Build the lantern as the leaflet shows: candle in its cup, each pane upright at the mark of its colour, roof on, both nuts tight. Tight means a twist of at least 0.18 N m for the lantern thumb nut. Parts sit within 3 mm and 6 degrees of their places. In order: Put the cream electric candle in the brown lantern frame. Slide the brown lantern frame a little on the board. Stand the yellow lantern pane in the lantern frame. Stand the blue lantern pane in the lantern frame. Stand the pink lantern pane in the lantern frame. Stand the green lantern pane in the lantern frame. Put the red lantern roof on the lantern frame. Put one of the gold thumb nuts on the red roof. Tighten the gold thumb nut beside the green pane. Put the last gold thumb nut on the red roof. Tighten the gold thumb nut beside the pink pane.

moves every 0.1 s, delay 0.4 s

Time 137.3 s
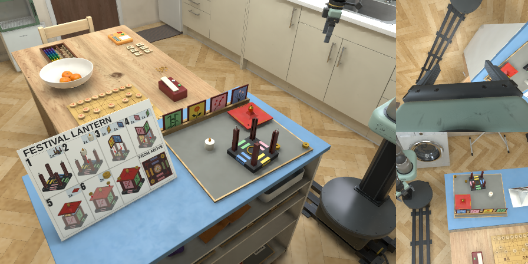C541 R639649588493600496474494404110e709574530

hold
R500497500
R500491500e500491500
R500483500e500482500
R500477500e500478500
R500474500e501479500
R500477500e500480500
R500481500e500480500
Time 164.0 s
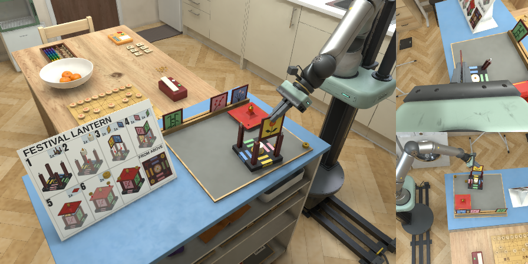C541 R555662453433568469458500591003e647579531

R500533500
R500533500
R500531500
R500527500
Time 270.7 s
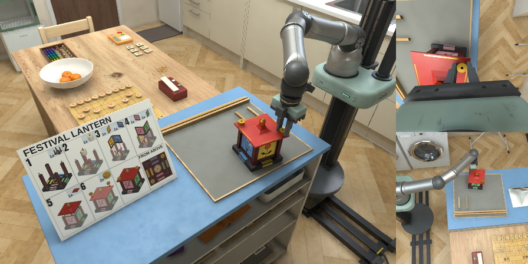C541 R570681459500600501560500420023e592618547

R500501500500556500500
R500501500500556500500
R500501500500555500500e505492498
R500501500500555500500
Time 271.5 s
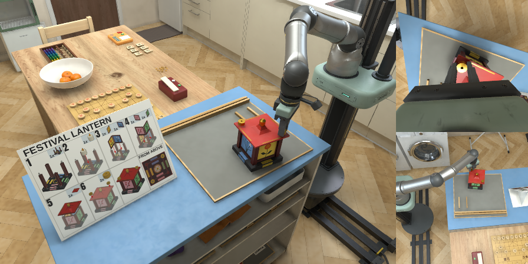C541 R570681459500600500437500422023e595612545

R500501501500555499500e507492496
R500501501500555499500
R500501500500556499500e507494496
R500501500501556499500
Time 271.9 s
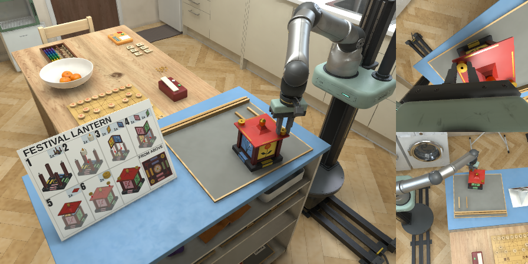C541 R569681459500600500400500498023e598608544

R500501500500555499500
R500501500500556500500e508493496
R500501500500556500500
R500501500500555500500
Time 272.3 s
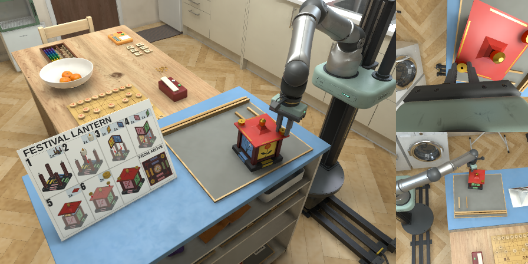C541 R569681459500600499433500574023e602604542

R500501500500555500500
R500501500500556500500e508496494
R500500500500544500500
R500500500500521500500
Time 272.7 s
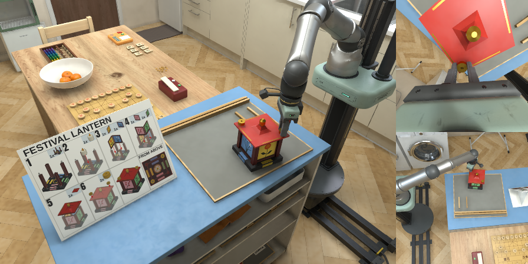C541 R569681459500600500512500599023e606601540

hold
R500500500500502500500
hold
R500500500500502500510
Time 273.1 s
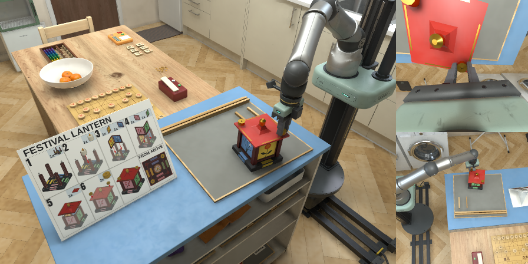C541 R569681459500600500578500563024e609599537

hold
hold
hold
hold
hold
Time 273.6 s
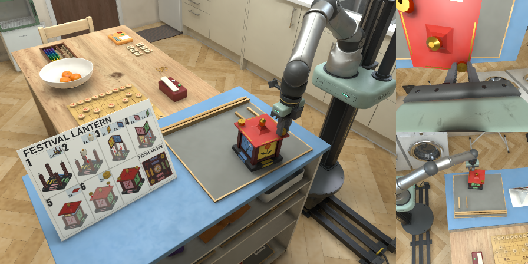C541 R569681459500600500580500560028e610599537

R499492499497494502526
R499484498494488505500
R499477499493483508500
R499474498492480509500
R500473500492479510500
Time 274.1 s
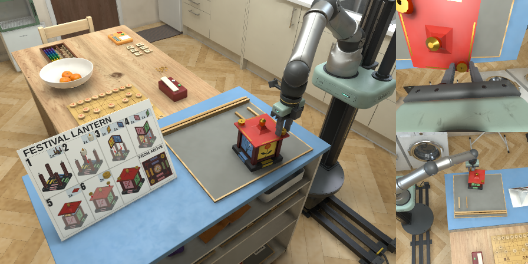C541 R569681459500600500581500558034e610599537

R502474503492479511500
R505477505493479512500
R506479508494480513500e513475528
R509481511494481514500e515476529
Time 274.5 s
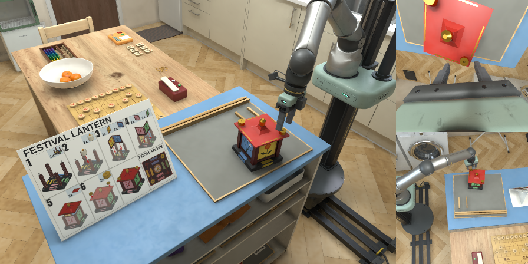C541 R569672458490599488564515576060e612590544

R510483514495481515500
R512484516496481515500
R513486516497483514500
R510490513498487512500
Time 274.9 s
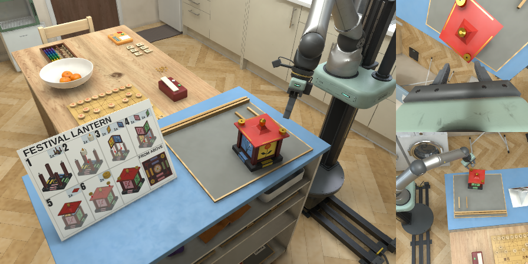C541 R571661461479594472532533589060e618578556

R507493508498491508500
R503497504499495504500
R500499502500499501500
hold
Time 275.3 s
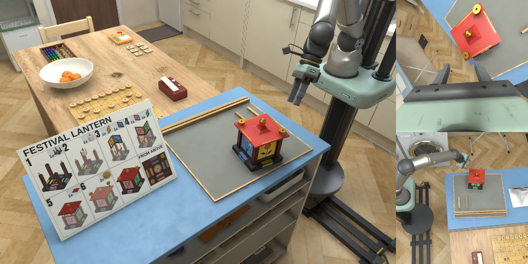C541 R576654468468585459497543590060e628568568

hold
hold
hold
hold
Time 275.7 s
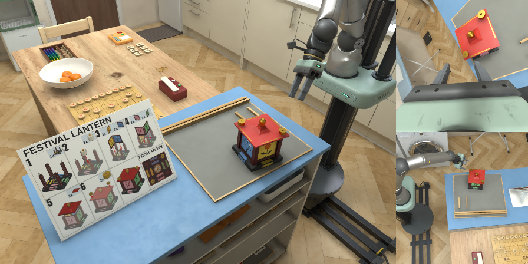C541 R578652470465582454486544589060e632565571

hold
hold
hold
hold
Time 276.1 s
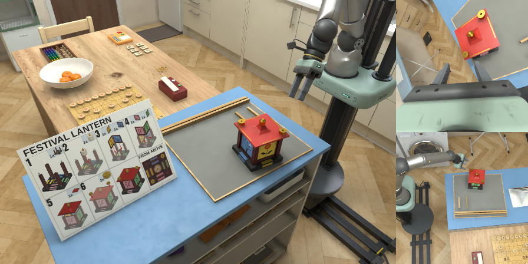C541 R578652470465582454486544589060e632565571

hold
hold
hold
hold
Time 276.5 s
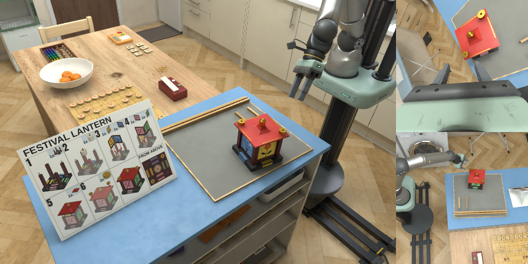C541 R578652470465582454486544589060e632565571

done
